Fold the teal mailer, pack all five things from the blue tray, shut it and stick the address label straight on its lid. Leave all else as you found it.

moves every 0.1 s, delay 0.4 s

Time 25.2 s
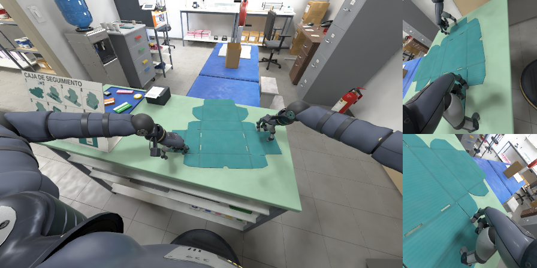C548 R573630362504599486475515596042t515508617i515586619m506544574r490541566l478539559e610560277 L466631333486599494410485460042t515492617i515415618m506456574r490460567l478461560e378557303 E516549

R505501476498497500500i500499500 L500500499
R503501483499497500500
R502501489 Li500498501
R501501494 L500501500
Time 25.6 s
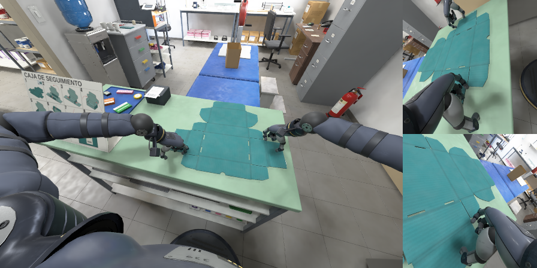C548 R577631347505599486468514594041t515508617i515585618m506544574r490541566l478539559e620559265 L465631333486599494410485460042t515492617i515414618m506456574r490460567l478461560e377557302 E516549

hold
Ri500500501
hold
R500500501t500502496i500501500 L500501500t500497497i500504494
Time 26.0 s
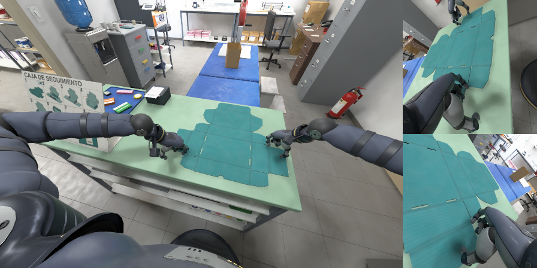C548 R578631340505599486465515593041t515508618i515584618m506544574r490541566l478539559e623558258 L465631333486599494410485460042t515492617i515414618m506456574r490460567l478461560e377557302 E516549

R502497502t500505492 L498497499t500495492i500505492
R504493502 L497492498t501495493i501505493
R503485502t501505494 L497485498t501496493i501505494
R501480499500498500500t501502501i501496499 L499481498499501500500t500498500i500503499r500500499l501500499
R495485491502492502500t501511500i502484496m500500497r500500498l501500499 L503485499500507496500t500491499i501509497m500500497r500500497l501500498
R489493481504486504500t500502498i500496493m500499500r500499500l500500501 L508493498500514493500t500497499i500502499m500500499r500500499l500500499
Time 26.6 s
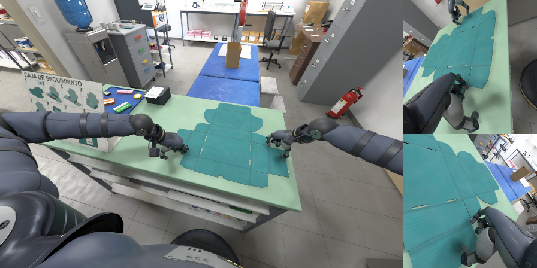C548 R578630340505599485465515592038t515511613i515585618m506544574r490541566l478539559e623558258 L465630332486599494410484460037t515489614i515418613m506456574r490460567l478461560e377557301 E516549

R484497474506480506500i500501492m500500501r500500501l500500501 L511497497500518491500t501491496i501507497m500500498r500500498l500499498
R482497470507477507500i500504493r500500501e510504474 L513496497501521489500t501503498i500496500m500500502r500500501l500500501
R481496469507476508500t501504498i500497500m500500499l501500499e508505476 L513496498501522487500
R481497468506476508500t500499500i500499499m500500499l501500500e507506477 L513496498501522487500i499495501
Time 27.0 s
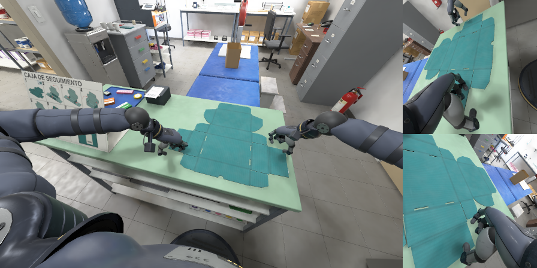C548 R578624339505599487460514591029t516517610i516579617m506544574r490541566l479539559e625556255 L465623332488599494408487464028t515483609i516424609m506456574r490460565l479461559e375555299 E516549

R481498468506476508500t500498500m500499500e505508480 L513496498501522488500r500500501
R481497469506476508500i500501498m500500501e504508482 L512498498501521489500t500501500
R481497470506476508500e503508485 L509508498500515491500
R482499472506477507500e501509490 L506519499500509494500
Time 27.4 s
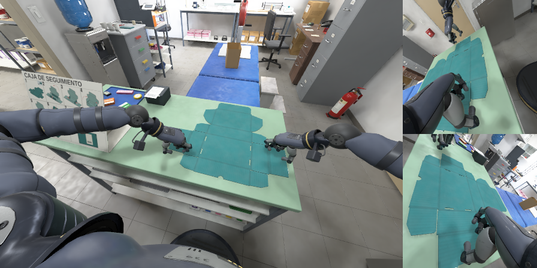C548 R570622327498600497432500573027t516518607i516578609m506544574r490540566l479539560e629558245 L471622331503600497400502494026t516481606i517425607m506456574r490460565l479461559e376557300 E516549

R487508479504483505500e500508495 L503525499
R492519487502490504500 L500525500500501500500
R496525494501495502500 L500521500
R499525498 L501514499
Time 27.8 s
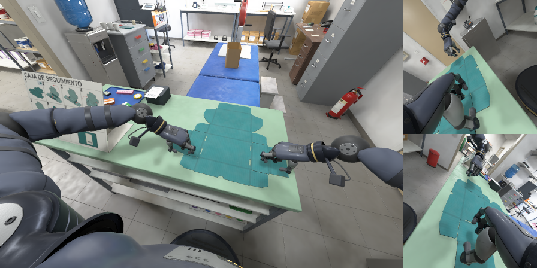C548 R562621313486599504411486544029t516517607i516578608m506543574r490540566l479539560e631561237 L476622330518598495404518522029t516483607i516423608m506456575r490460566l479461559e379560303 E516549

R499520500 L501507499
R498514500
R499508501
hold
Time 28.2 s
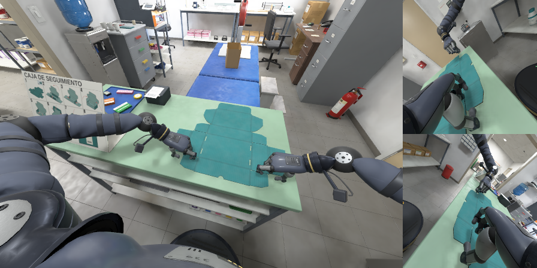C548 R558627307480598506406479526029t516517607i516578608m506544575r490540566l479539560e630566235 L477632329520598494406521526029t516483607i516423608m506456575r490460566l479461559e381564305 E516549

R500502500
hold
L501502500
R497502501 L503502499
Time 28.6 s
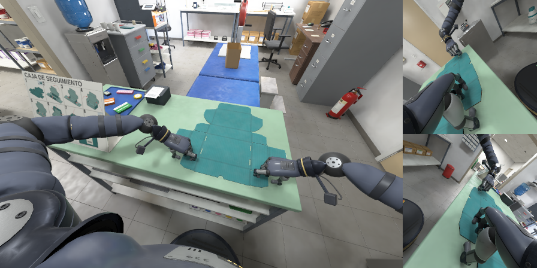C548 R557634307480598506406479526029t516517607i516578608m506544575r490540566l479539560e630569237 L478634330519598494406520526029t516483607i516423608m506456575r490460566l479461559e382565306 E516549

R493502502 L506502498
R491502503 L509502498
R492501503 L508501498
R495501501 L505501498
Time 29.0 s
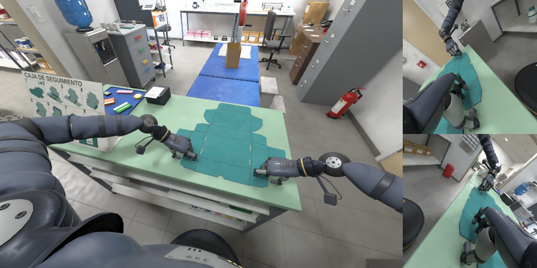C548 R557634307480598506406480526029t516517607i516578608m506544575r490540566l479539560e630568237 L478634330519598495405520526029t516483607i516423608m506456575r490460566l479461559e382565306 E516549

R496501501t500501500 L504501498t499500500
R497498501500500503500 L503498498499501497500t499499500
R497493500501500506500t500503499 L502493499498501494500t499498500
R498489500502500508500 L502489499498500492500
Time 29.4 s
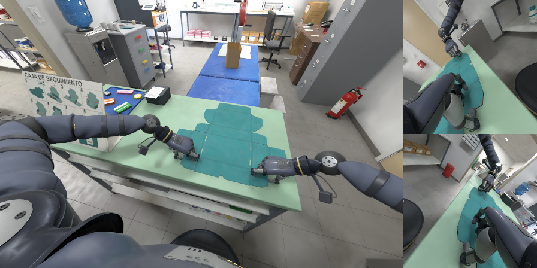C548 R555633308481598506406480526031t516515607i516578608m506544575r490540566l479539560e629569239 L480634329519598495405520526030t516485607i516423608m506456575r490460566l479461559e383565307 E516549

R498486500503500509500t499504498 L502486499498500492500t499496498
R496485500t498504498 L504485498498500494500t499495498
R493484501t498505498 L507485497t500495497e500495501
R489483503 L510483496t500495498e502492504
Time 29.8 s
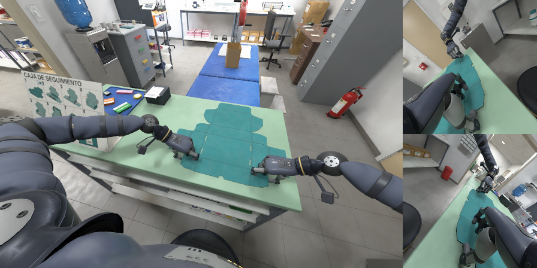C548 R554632308476597507407475526032t517514608i516578608m506544575r490540566l479539560e629569238 L480632329524597493407525526032t516487608i516423608m506456575r490460566l479461559e382565306 E516549

R486484504t499504498e499492511 L514483495500501501500t500495498
R482486504499499499500e498492515 L518486494500501502500t499496498
R479488505498499498500 L521488494500500502500
R476491507499500497500 L524492493500500503500t500499499
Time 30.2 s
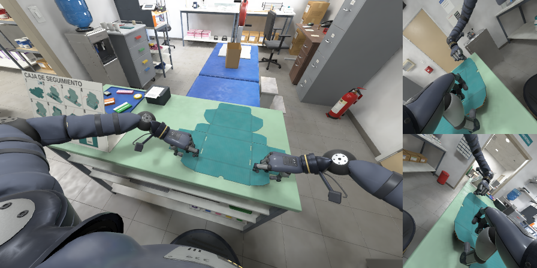C548 R553625309470595509409469526030t516516607i516578608m506544575r490540566l479539560e630569235 L482625329530595492408531525030t516485607i516423608m506456575r490460566l479461559e380565305 E516549

R475495508499500497500t500499500 L525495493500500503500
R475498507t500498501 L526498493t501502501
R476502507500500502500t500497501 L525502493499500498500t501503501
R478508507501500505500t500496502 L522508494499500496500t501504502
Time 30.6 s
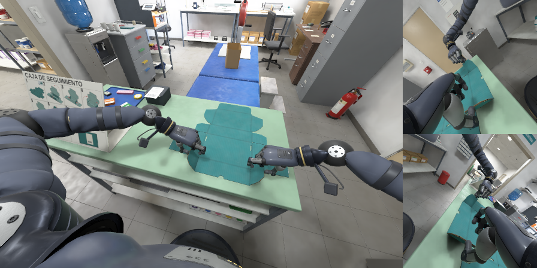C548 R546618311473596508408472526025t515520605i516578608m506544575r490540566l479539560e630565241 L489618327527596493407528525025t515480605i516423608m506456575r490460566l479461559e383561308 E516549

R481514506501500506500 L519514494498500494500t500505502
R486519504501500505500t500496501e494513508 L514519496t500504501
R491520502t500498500 L509520498e508511504
R496519501 L504519498500500499500e506507503
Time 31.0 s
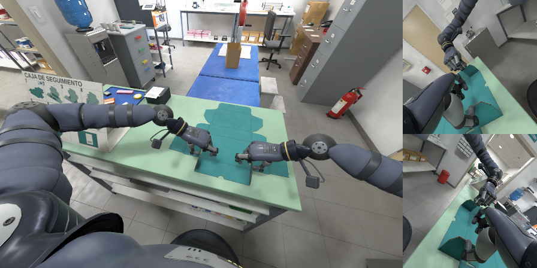C548 R535617313473596508407472526025t516521605i516578608m506544575r490540566l479539560e626565250 L499617324526596493407527526025t516479605i516423608m506456575r490460566l479461559e390561315 E516549

R499517500 L500517499
R500514500t501499500 L500514500
R500510500 L500510500
L500505500
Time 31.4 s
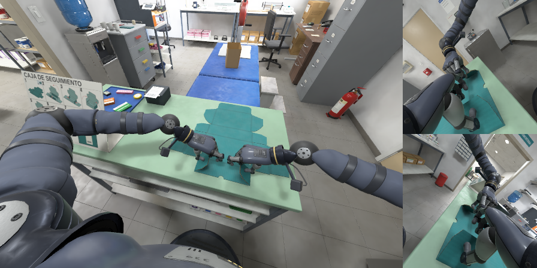C548 R530625315468594509409467525030t516516607i516578608m506544575r490540566l479539560e624570253 L505625322531595491409532525030t516484607i516423608m506456575r490460566l479461559e394566317 E516549

hold
R500501499t500500499
hold
Lt500500499
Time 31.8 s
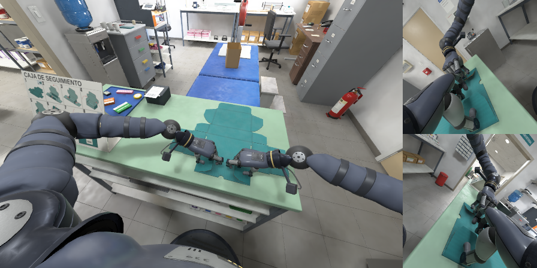C548 R530630315468594509409467525030t516515607i516578608m506544575r490540566l479539560e623573254 L505630322531595491409532525030t516484607i516423608m506456575r490460566l479461559e395569317 E516549

R500498500t500500499 L500499500
R499489500 L500490500
R499480500 L500480500
R502476500 L498476500t500500499
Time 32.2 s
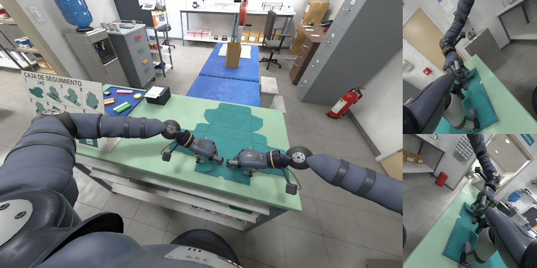C548 R530630315468594509409467525029t516516607i516578608m506544575r490540566l479539560e623574254 L505630322531595491409532525030t516484607i516423608m506456575r490460566l479461559e395569317 E516549

R506476499500500499500 L494476501
R512477496499500497500t500499500e506481494 L488477503501500503500t500501500
R518479497498500495500 L484478507502500506500t500501500
R531483505498500494500 L478483521501500506500
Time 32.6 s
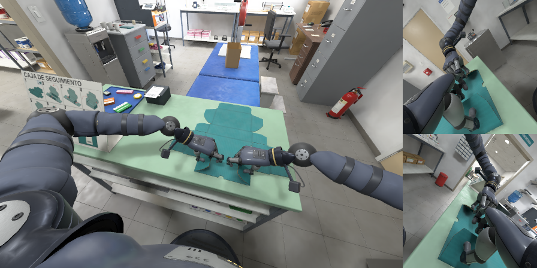C548 R530624314468594509409467525029t516517607i516578608m506544575r490540566l479539560e623571253 L505624322531595491409532525029t516483607i516423608m506456575r490460566l479461559e394567317 E516549

R542487516499500495500 L475488536501500505500e494492496
R547494527500500496500 L475493549502500504500e499494500
R547500535502500496500 L480499555504501503500e507498506
R539509543505500496500 L489509556506501501500e513505510
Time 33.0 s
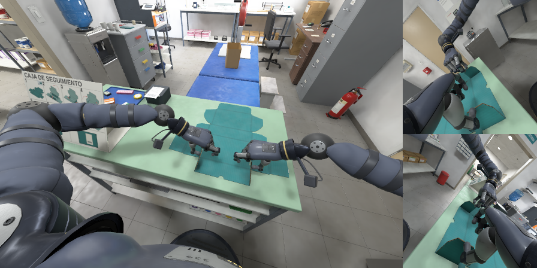C548 R537615314474596507407473526029t516516607i516578608m506544575r490540566l479539560e626565251 L499615325526596493407527526029t516484607i516423608m506456575r490460566l479461559e391561315 E516549

R530517548507500496500 L498517556508500499500e520510514
R525522550508500497500 L504523555508500498500e526515516
R522524549508500497500 L506524553509500498500e528514516
R519522544508500497500 L506522547508499498500
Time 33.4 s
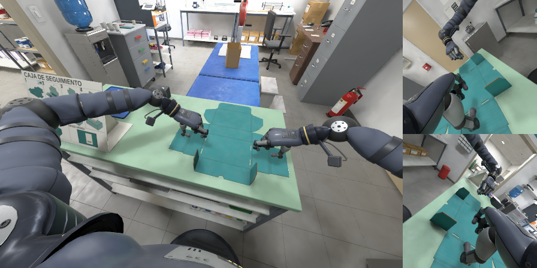C548 R557613327480597510406478526029t516516607i516578608m506544575r490540566l479539560e627563249 L489613347521598497406521527029t516484607i516423608m506456575r490460566l479461559e390559315 E516549

R516519536507501498500 L505519538507499499500
R509520520e488511514 L502520521505500499500
R502523506502500499500e493508506 L501523506
R498520500 L501520500
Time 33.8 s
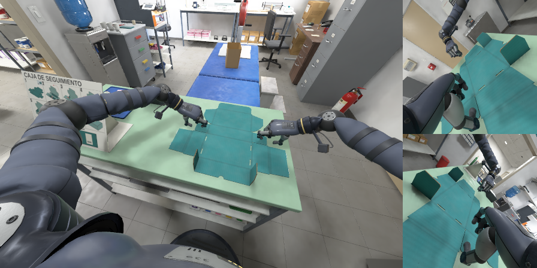C548 R568622348484597520405479523029t516516607i516578608m506544575r490540566l479539560e621568260 L490622370524597509407521530029t516484607i516423608m506456575r490460566l479461559e401564321 E516549

R497514500 L502514499
R495507502 L504507498
R493503502 L507503497
R492503502t500501500 L509503497
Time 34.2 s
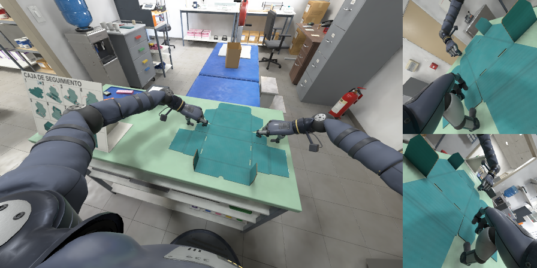C548 R571632356485596525405479522029t516516607i516578608m506544575r490540566l479539560e615573266 L491632379526596513407521531029t516484607i516423608m506456575r490460566l479461559e408570324 E516549

R492503502 L508503498
R494502501 L505503498
R495502501 L504502498
R496498501500499503500 L503499499499501498500t500498500
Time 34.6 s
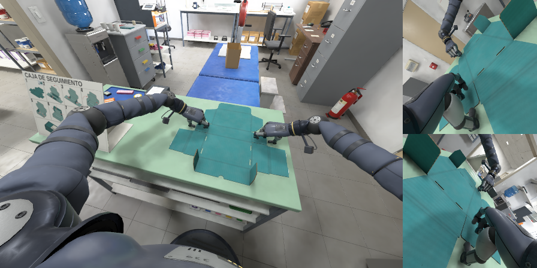C548 R569634357485596526405479522029t516516607i516578608m506544575r490540566l479539560e614575268 L493634378525596514407520531029t516483607i516423608m506456575r490460566l479461559e410572325 E516549

R496494500501499505500 L503495499498501495500
R497490500502498508500t500502499 L502490498497502492500t500497499
R496486500503498509500 L502486498497502492500
R494485500t499503498 L505484497498501494500
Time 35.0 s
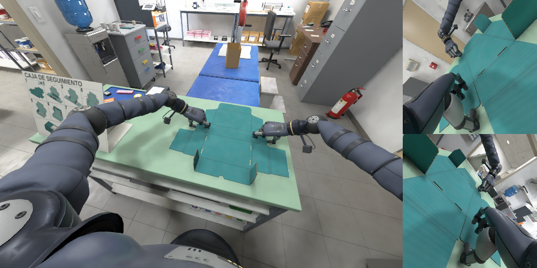C548 R569633357486596525405480522030t516515607i516578608m506544575r490540566l479539560e614575268 L494633378525596514407520531031t516485607i516423608m506456575r490460566l479461559e410572325 E516549

R492485501500499502500 L508484496t499496498
R489483502t499503498 L511484496500501500500
R485483503500499500500t499503499 L515484495e503488504
R482485505500500499500t500503499e499488507 L519485494500500501500
